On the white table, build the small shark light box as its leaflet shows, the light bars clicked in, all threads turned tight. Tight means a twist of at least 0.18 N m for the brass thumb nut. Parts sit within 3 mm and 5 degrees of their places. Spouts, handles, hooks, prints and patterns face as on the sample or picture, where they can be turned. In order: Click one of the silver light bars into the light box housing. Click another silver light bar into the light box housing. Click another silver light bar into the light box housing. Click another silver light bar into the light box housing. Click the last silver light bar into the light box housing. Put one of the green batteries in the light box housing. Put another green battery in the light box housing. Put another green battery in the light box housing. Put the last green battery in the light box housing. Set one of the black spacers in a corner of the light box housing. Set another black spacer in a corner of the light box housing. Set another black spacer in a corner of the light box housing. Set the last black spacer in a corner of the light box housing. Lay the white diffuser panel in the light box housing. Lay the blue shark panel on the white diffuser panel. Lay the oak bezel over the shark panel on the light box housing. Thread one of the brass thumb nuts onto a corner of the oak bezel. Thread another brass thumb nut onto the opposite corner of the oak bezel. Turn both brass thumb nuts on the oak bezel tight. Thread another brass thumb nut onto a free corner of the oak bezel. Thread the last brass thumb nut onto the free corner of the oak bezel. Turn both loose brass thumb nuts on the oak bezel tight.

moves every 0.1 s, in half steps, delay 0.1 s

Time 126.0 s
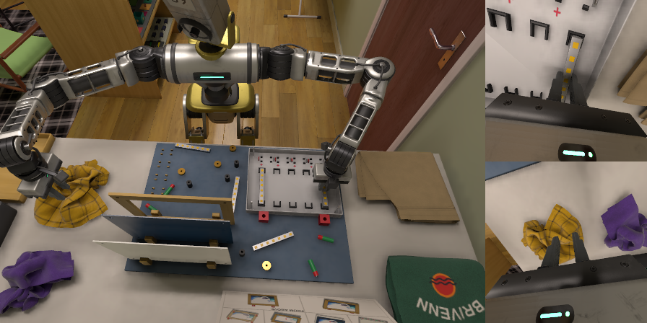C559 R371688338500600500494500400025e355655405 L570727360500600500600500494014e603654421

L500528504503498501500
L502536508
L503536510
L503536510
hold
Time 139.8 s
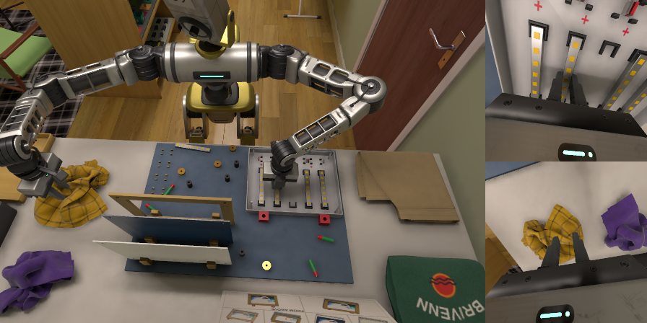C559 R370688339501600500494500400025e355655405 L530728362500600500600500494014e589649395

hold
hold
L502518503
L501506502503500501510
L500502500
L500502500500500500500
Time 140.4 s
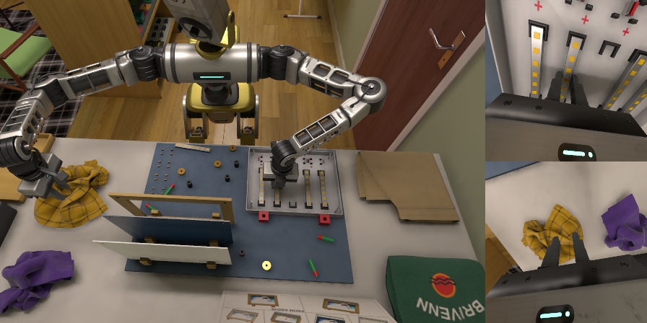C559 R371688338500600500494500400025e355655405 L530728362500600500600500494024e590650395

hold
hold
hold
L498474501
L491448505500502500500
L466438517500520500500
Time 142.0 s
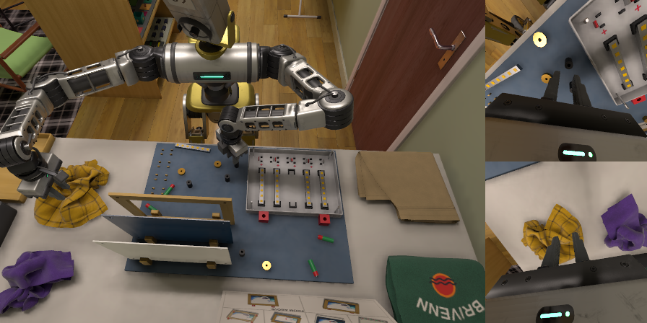C559 R371688338500600500494500400025e355655405 L488715384500600500557499418024e556640373

L406500550501558502500
L406500550500558500500
L408502549500558500500
L415506545501556502500
L425514539501552502500e417510509
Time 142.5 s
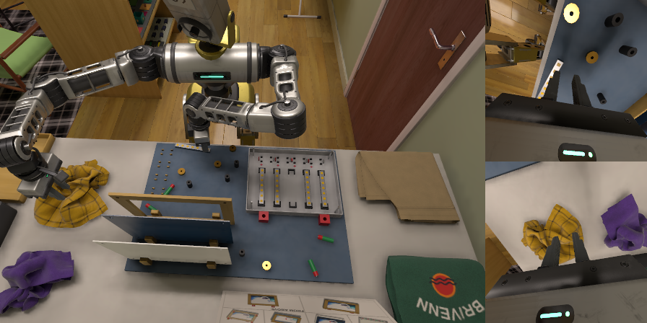C559 R371688338500600500494500400025e355655405 L463715398501600500506500400024e526642368

L450526525499532503500e441512509
L473532513498512501500
L491522505
hold
L500502500
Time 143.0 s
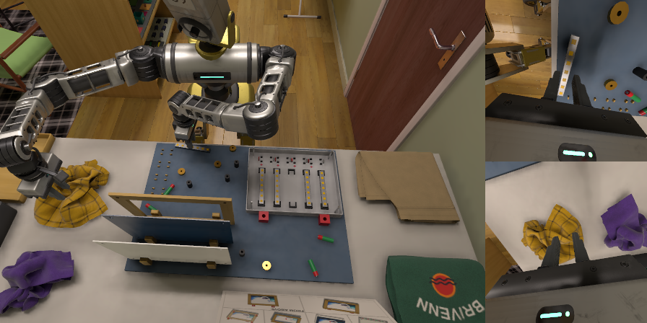C559 R371688338500600500494500400025e355655405 L452721404500600500481500402024e512645370

L500500500
L500502500
L500516500
L500530500503500501500
L502534499
L502528499
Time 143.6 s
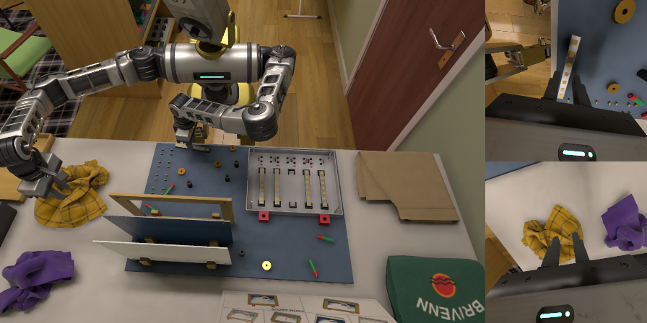C559 R371688338500600500494500400025e355655405 L452725404500600501481501402024e511648369

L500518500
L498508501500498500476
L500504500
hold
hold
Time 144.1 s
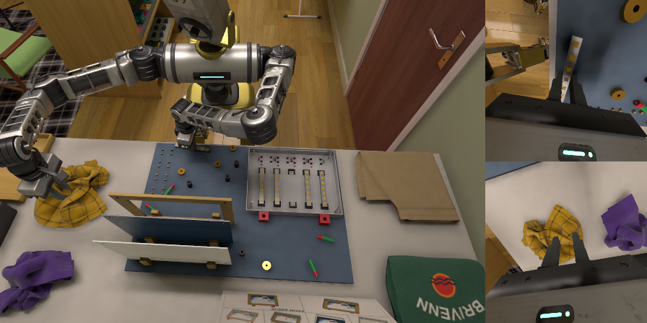C559 R371688338500600500494500400025e355655405 L452729404500600501482501402014e511650369

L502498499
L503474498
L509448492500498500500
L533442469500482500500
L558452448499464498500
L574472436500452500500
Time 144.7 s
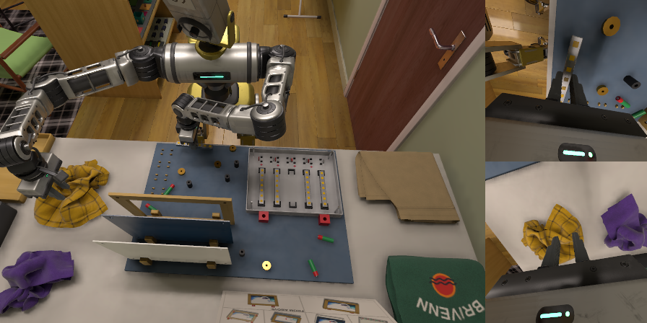C559 R370688338501600500494500400025e355655405 L457719399499600501491501400015e517645369

L581492432500450500500
L583502428499450498500
L584502430501448497500
L587500435501448497500
L590500440499448498500
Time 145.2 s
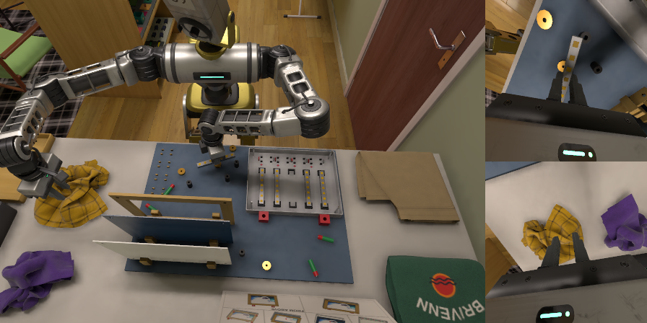C559 R371688338501600500494500400025e355655405 L478717381500600501538501407014e544642369

L594500447500448500500
L598500454500448500500e595498544
L600500461499448498500e589496550
L601500467499448498500e583500556
L605502474501448497500
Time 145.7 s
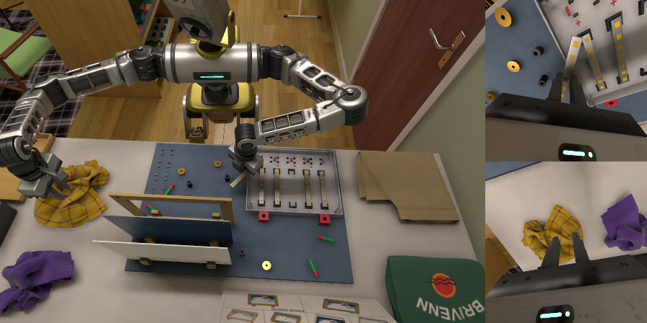C559 R371688338501600500494500400025e355655405 L507717367499600500580501440014e575642383

L608502479502450499500
L608500483499450498500
L607502484499450498500
L599510487499452498500
L585522487502456499500e536514553
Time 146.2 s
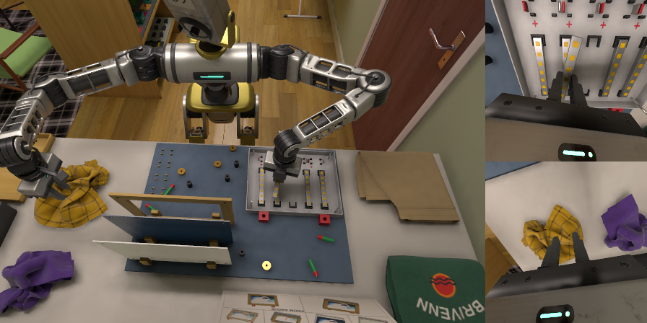C559 R371688338501600500494500400025e355655405 L535718363499600500598501482014e594647402

L556534493502472499500
L528538496
L509528499
hold
hold
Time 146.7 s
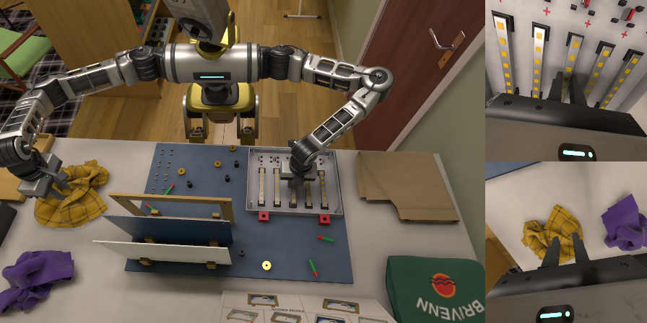C559 R371688338500600500494500400025e355655405 L544725362500600501600500495014e597650406

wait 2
L499504498497500499500
L500510496
L499516498
L501522502502500499500
L503526505
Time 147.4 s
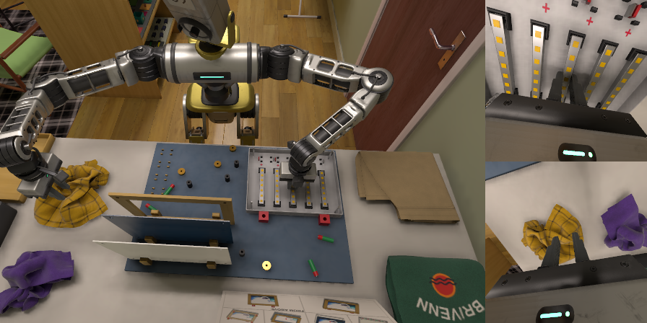C559 R371688338500600500494500400025e355655405 L543727361500600500600500495014e596651405

L504534507504500500500
L503534510
L503534510
hold
hold
L501518506503500501500
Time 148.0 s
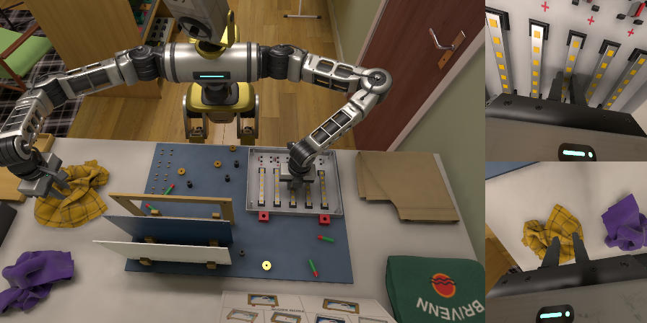C559 R370688339501600500494500400025e355655405 L543728361500600499600500494014e596651405

L501506502501500502510
L500502500
L499498498500500500500
hold
hold
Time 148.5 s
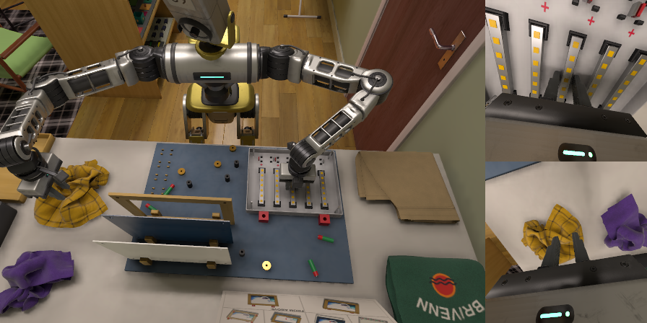C559 R371688338500600500494500400025e355655405 L543728361500600500600500494024e596651405

hold
L501474497
L501450490500498500500
L504440463497494499500
L509448432494490497500e485474479
L512468410492486498500e473476462
